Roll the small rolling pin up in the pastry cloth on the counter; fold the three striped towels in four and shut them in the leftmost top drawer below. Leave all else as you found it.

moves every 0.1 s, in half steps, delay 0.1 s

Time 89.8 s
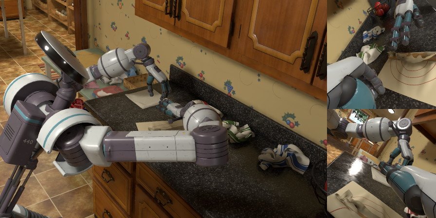C529 R522740653487593536470462588035t573628591i538677619m506690626e546670503 L507730713500600500412500548045t521474653i530409655m506409654e387729732

hold
hold
hold
hold
Rt504498502i499498503
Rt521480512i497490512m500492508
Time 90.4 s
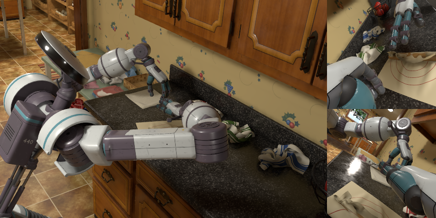C529 R522740653488593536471462588035t573628591i538677619m506690626e546666503 L507730713500600500412500548045t521474653i530409655m506409654e387729732

R500500500t526446534i494472525m500473520
Rt502412553i493461529m499460523
Rt453392551i495470520m499455519
Rt426408528i498480510m500470510
Rt445446507i499490504m500481504
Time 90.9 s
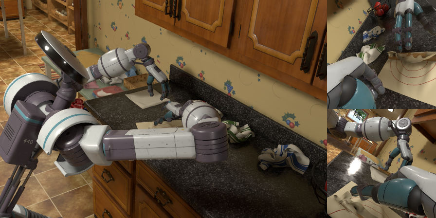C529 R522740653488593535470462588069t594561636i531645647m506656648e546666503 L507730713500600500412500548045t521474653i530409655m506409654e387729732

Rt470475496m500492501
Rt488491497
R499500502t493498499i500497501m500497500
R500500506498502499500
R500500511494504498500t499504501i500495501m500497500
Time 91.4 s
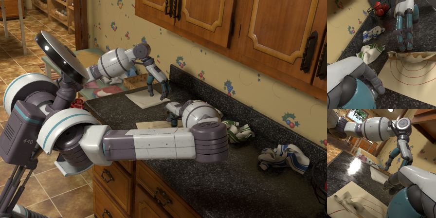C529 R522740653488593536470462588119t522487652i530630653m506630655e546666504 L507730713500600500412500548045t521474653i530409655m506409654e387729732

R501500513494504498500t500503501m500497500
R501504513494504498500t500506501i500496500m500497500
R499506513494504498500i500497500m500495500
R499508513494504498500t500509502i500495501m500498500
R499508513494504498500t500501500i500498500
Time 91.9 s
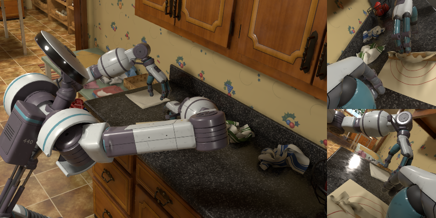C529 R522740656490594532473467590110t521494653i530623654m506625654e545658510 L507730713500600500412500548045t521474653i530409655m506409654e387729732

R499510513493504497500t500502500i500496500m500497500
R500510511493504497500t500501499i500497500m500495500
R498512510493504497500t500505499i500496500m500492500
R500514506492506499500t500507500i500496500m500491500
R498514504493504497500t500504500i500496500m500495500
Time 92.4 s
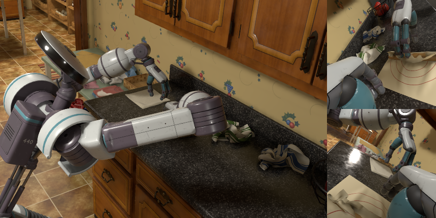C529 R522743658493596526476473593099t521499653i530617655m506619654e543650518 L507730713500600500412500548045t521474653i530409655m506409654e387729732

R499516502494502498500t500505500i500496500m500495500
R500518500494500498500i500496500m500495500
R502522501t500504500i500496500m500495500
R501522503496500498500t500504500i500496500m500495500
R500524500496500498500t500504500i500496500
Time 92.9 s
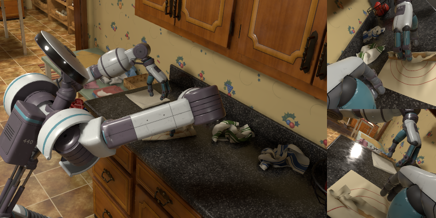C529 R522748659495598521477478595083t522506653i530611655m506609654e541645524 L507730713500600500412500548045t521474653i530409655m506409654e387729732

R499522502496500498500t500504500i500496500m500496500
R499524502496500498500t500501500i500499500m500499500
R499522502496500498500t500510500i500494500m500496500
R500520500t499500500i500499500m500499500
R500514500498500499500t500501500i500499500m500499500
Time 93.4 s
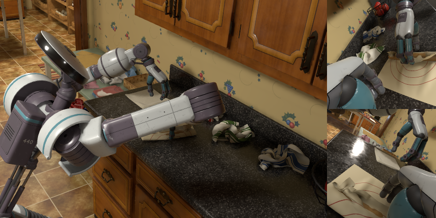C529 R522754659496598518477482595073t522512653i529606655m506605654e541644529 L507730713500600500412500548045t521474653i530409655m506409654e387729732

R500508500i501500500
Ri500499500
Ri500499500
hold
hold
R501500498502500501500t500506500i500496500m500498500
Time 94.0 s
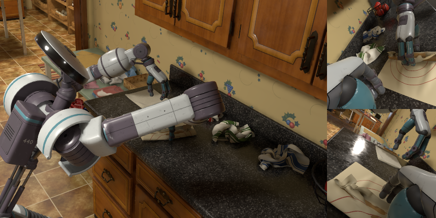C529 R522756659496598517477482596071t521513653i530603655m506604654e542644531 L507730713500600500412500548045t521474653i530409655m506409654e387729732

R502500496504500502500t500501500i500499500m500499500
R502502496504500502500t500503500i500496500m500495500
R502502496506500502500t500504500i500495500m500495500
R502502496506500502500t500504500m500495500
R502502494506500502500t500504500i500495500m500495500
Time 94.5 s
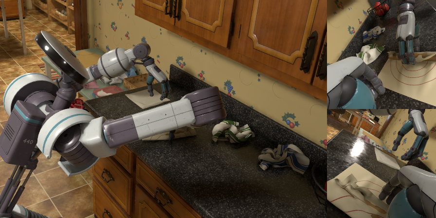C529 R522756658495598521477479595060t522518653i530598655m506599655e543647528 L507730713500600500412500548045t521474653i530409655m506409654e387729732

R502500496506500500500t500504500i500496500m500495500
R500500496t500504500i500495500m500495500
R499502497504500502500t500504500
R498502499504500502500i500497500
R501502498t500511498i500492499m500496499
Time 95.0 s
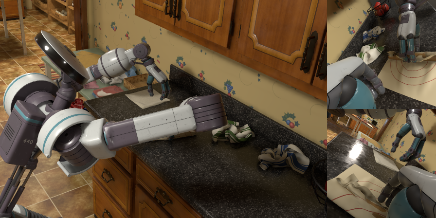C529 R522756657494597524477475594048t522523654i530592655m506592655e544651524 L507730713500600500412500548045t521474653i530409655m506409654e387729732

Rt501518496i500488497m500493498
Rt501513498i500491498m500494499
Rt500505500i500496500
Rt500498501i500499501
Rt500499500i500498500
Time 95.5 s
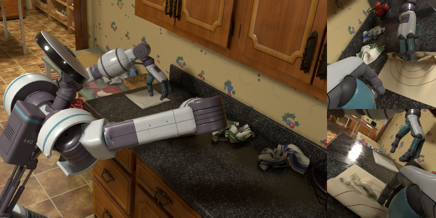C529 R523756657494597525477474594030t522534652i530584654m506586653e545653523 L507730713500600500412500548045t521474653i530409655m506409654e387729732

Rt500501500i500497500m500498501
hold
hold
Rt500503500i500497500m500498500
hold
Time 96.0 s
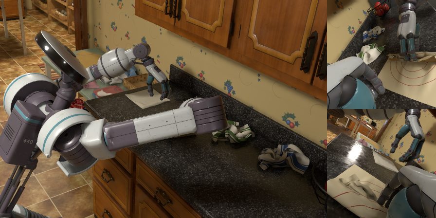C529 R522756657494596526477474594031t522533653i529583654m506584654e545653522 L507730713500600500412500548045t521474653i530409655m506409654e387729732

Rt500504499i500496499m500497499
hold
Ri500496499
hold
hold
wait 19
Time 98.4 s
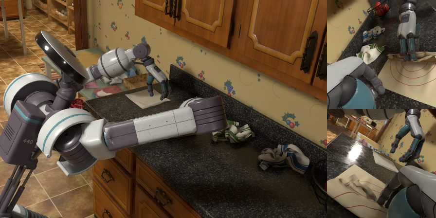C529 R522756657494596526477474594030t522533652i530582654m506584654e545653522 L507730713500600500412500548045t521474653i530409655m506409654e387729732

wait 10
R503504497496498498500
R504504495493496497500
R506502492488494497500
R506502490488494497500
R509504489488494497500
R512504487486492497500t500504500
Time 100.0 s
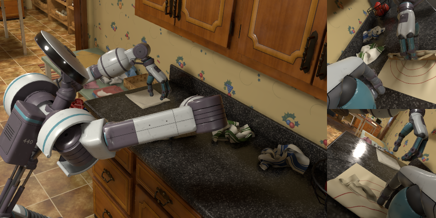C529 R523755656495598520473480594030t522533652i530582654m506584654e544652523 L507730713500600500412500548045t521474653i530409655m506409654e387729732

R512504487484492496500
R512504486485492494500
R513506484485492494500
R514506482484492496500e503506503
R517506481483490495500
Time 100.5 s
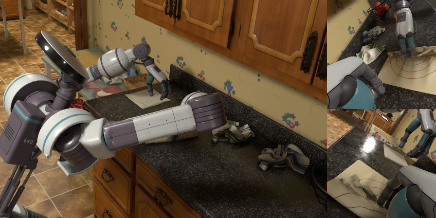C529 R526755652498600509466491594029t522533653i530582654m506583654e544651524 L507730713500600500412500548045t521474653i530409655m506409654e387729732

R520508478483490495500m500498500
R521508476483490493500e501504503
R521508474483490493500i500496500e505514493
R525508471483490493500t500504499m500498500e504512500
R530508469483490493500
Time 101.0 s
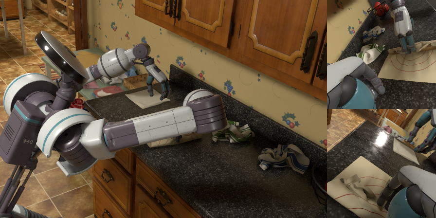C529 R530755646503600496458504591028t521534653i530582654m506582654e545653523 L506730713500600500412500548045t521474653i530409655m506409654e387729732

R530510469484490491500t501505499i500496499
R529510471484490491500t501505499
R527510470486492492500
R527510470486492492500
R527510472484492491500
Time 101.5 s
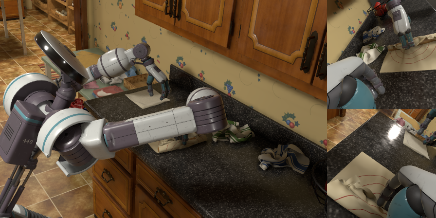C529 R537755639509598485451518586028t521533653i530581654m506581654e544652523 L507730713500600500412500548045t521474653i530409655m506409654e387729732

R523508475484492491500m500498499e501500509
R520508478484494491500e504510506
R519508480486496492500e503508508
R518508482486498492500e502502512
R517506481486498492500e502502512
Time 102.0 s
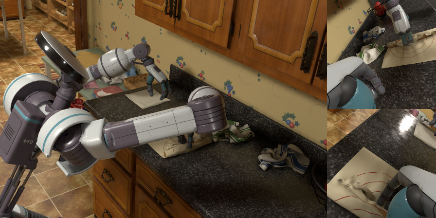C529 R543755632517595474448531580028t521532653i530580654m506581654e545652524 L507730713500600500412500548045t521474653i530409655m506409654e387729732

R516508483486498492500e503504510
R514508486488498493500e503506510
R512506487488498493500e503508508
R512506487490498494500e503508508
R508506492493498495500e503506503
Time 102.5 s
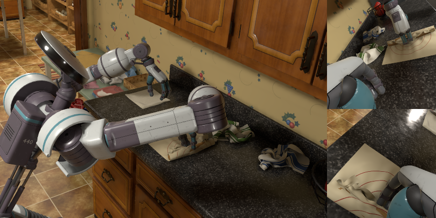C529 R547755628524591465449542575028t521532653i530580654m506581654e545653526 L507730713500600500412500548045t521474653i530409655m506409654e387729732

hold
hold
hold
hold
hold
R500504500496500498500e501502507
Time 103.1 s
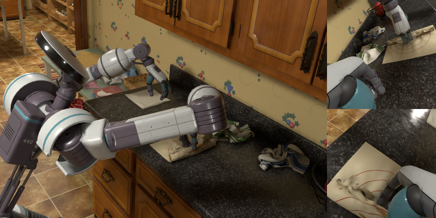C529 R548755627526589463449545573028t521532653i530580654m506581654e545654526 L507730713500600500412500548045t521474653i530409655m506409654e387729732

R499504502492500494500e502504516
R498504504489500491500e503504525
R496504505487500490500e503506529
R496502505487498490500
R496502505488498493500e502506533
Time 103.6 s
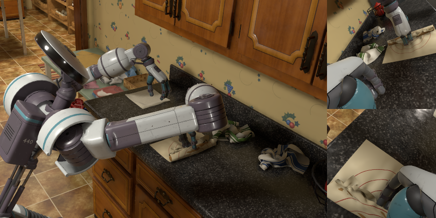C529 R547755628530585457452553570027t522533653i530580654m506581654e546655530 L507730713500600500412500548045t521474653i530409655m506409654e387729732

R498502506488498493500e502506527
R497502503490500494500e503510523
hold
hold
R500502500t500503500i500498500
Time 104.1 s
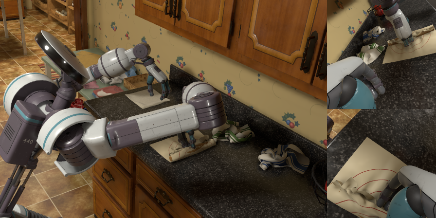C529 R547755628536579450454561564023t522536652i530578654m506580653e546656536 L507730713500600500412500548045t521474653i530409655m506409654e387729732

Rt500504500
Rt500505499i500497499m500499500
Rt500507498i500496499m500497500
Rt501508498i500495499
hold
Rt500502500i500499500e503510497
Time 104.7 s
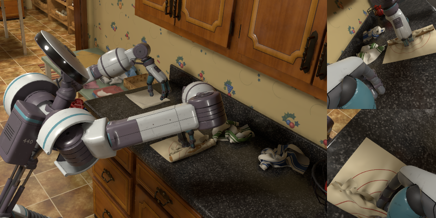C529 R547755629536579450454561564017t522539652i530576654m506578653e546656536 L507730713500600500412500548045t521474653i530409655m506409654e387729732

Rt500501500i500499500e506516492
R503500499t500498501i500502501m500502501e508524492
Rt500493501i500507501m500507501e507522494
Rt500490501i500511501m500509501
Rt500490500m500508500
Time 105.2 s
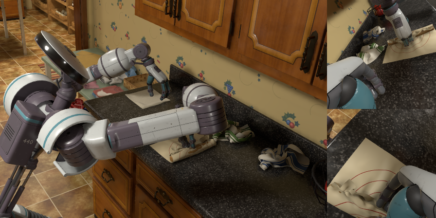C529 R547755628536579450454561564020t522538653i530578654m506580654e548660535 L507730713500600500412500548045t521474653i530409655m506409654e387729732

Rt500494500
hold
Rm499504501
R500502500
hold
Rm500504501
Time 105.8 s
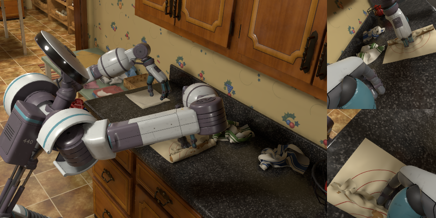C529 R547755628536579450454561564038t521528653i530587655m506586654e548660535 L507730713500600500412500548045t521474653i530409655m506409654e387729732

hold
Rm500505501
hold
R500500500502500501500
R501496498507500505500
R504492495513500510500
R505488493516500513500m500501501
R505488493520500515500m500498500
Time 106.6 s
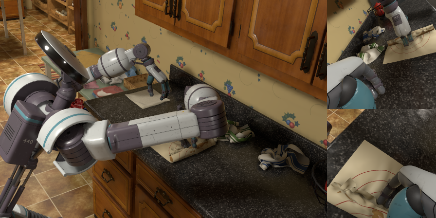C529 R547754628532584456452555568040t521528653i530587655m506590655e548661531 L507730713500600500412500548045t521474653i530409655m506409654e387729732

R503488493522500515500m500497500
R506492492524500516500m500497499
R508492492525500517500
R508494490527500520500e501548435
R506496490527500520500
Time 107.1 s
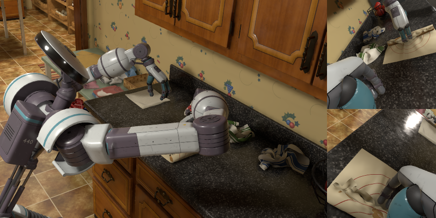C529 R548752627519595474445532577038t521528653i530587655m506587654e548668516 L507730713500600500412500548045t521474653i530409655m506409654e387729732

R509498489528500520500t500501500
R508496490528500520500
R509498489529500523500i500499500m500499500
R506498490529498523500t500502500i500497499
R507502488528498520500t500499500i500499500
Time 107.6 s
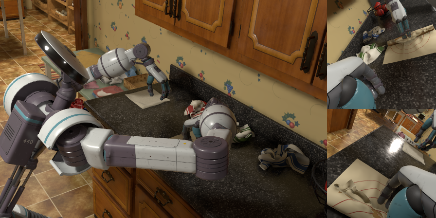C529 R548751626503600496442505581037t521529653i530587655m506587654e547679500 L507730713500600500412500548045t521474653i530409655m506409654e387729732

R506502490528500520500t500500501i500499500
R508504490528500520500t500504500i500497500m500499500
R508506490527500520500t500502500i500499500
R506508490527500520500t500503500i500498500m500499500
R506508492525500519500t500499500i500501500m500499500e490530472
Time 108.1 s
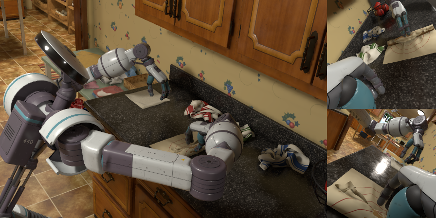C529 R550751625484596523444472578032t522532653i530583655m506585654e544691489 L507730713500600500412500548045t521474653i530409655m506409654e387729732

R506508492523500518500t499500500m500499500e491524479
R505506493522500515500e495522487
R504506495520500515500m500499500e494520489
R502510494518500514500t500501500
R503504497515500511500
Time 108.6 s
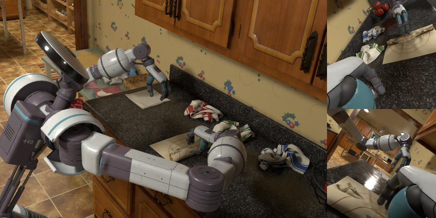C529 R550752624471586541450450570032t521532653i530584654m506584654e542698484 L507730713500600500412500548045t521474653i530409655m506409654e387729732

hold
R500502500503500503500
hold
hold
hold
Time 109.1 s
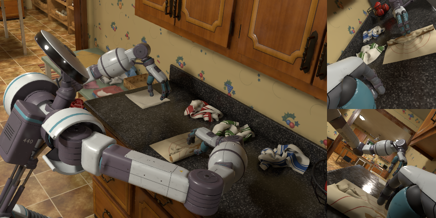C529 R550753623467583546452444567031t521532653i530584654m506584654e542700483 L507730713500600500412500548045t521474653i530409655m506409654e386728732

hold
hold
Rt501500500
hold
hold
Rt500499500
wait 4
Rt500501500
hold
hold
R500504500
R500510500
R500514500
R500512500
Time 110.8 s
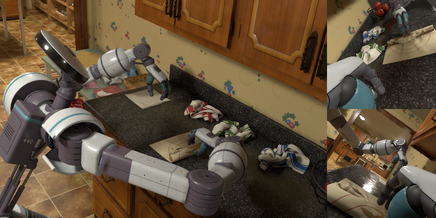C529 R550754623467583546452444567031t522532653i530584654m506584654e542701483 L507730713500600500412500548045t521474653i530409655m506409654e386728732

R500508500
R500506500
R498502504493500495500
R495500507483500489500
R491498511478500485500t499498500
